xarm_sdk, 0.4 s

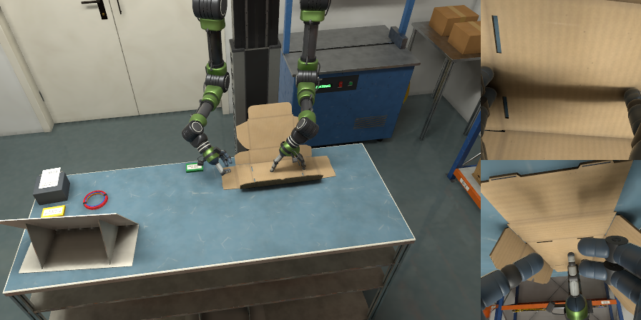R 455 -214 863, 4 66 -75, -100 6 -1, 30, tips 0 -24 129, 12 23 131, -12 23 131. L 451 55 816, 0 1 -100, -1 -100 -1, 126, tips 0 74 146, 12 -73 146, -12 -73 146. Base. Camera 1649 -311 2055, -72 9 -69, 15 99 -3
right.set_servo_cartesian([454.7, -213.8, 863.3, -179.6, 41.4, -93.0])
right.set_gripper_position(204)
right.move_thumb(0.0, -24.3, 129.2)
right.move_index(11.5, 23.0, 130.6)
right.move_middle(-11.5, 23.1, 130.8)
left.set_servo_cartesian([450.8, 54.8, 815.9, -179.7, -0.2, -0.5])
left.set_gripper_position(850)
left.move_thumb(0.0, 74.5, 145.5)
left.move_index(11.5, -73.2, 146.2)
left.move_middle(-11.5, -73.4, 146.4)
base.move(0.0, 0.0, 0.0)

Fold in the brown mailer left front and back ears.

right.set_servo_cartesian([437.3, -216.1, 850.6, -179.9, 44.9, -98.7])
right.set_gripper_position(201)
right.move_index(11.5, 22.9, 130.1)
right.move_middle(-11.5, 23.4, 130.7)
left.set_servo_cartesian([449.7, 56.2, 802.4, -180.0, 0.0, 0.1])
left.set_gripper_position(778)
left.move_thumb(0.0, 67.6, 148.1)
left.move_index(11.5, -65.6, 149.0)
left.move_middle(-11.5, -63.0, 149.9)
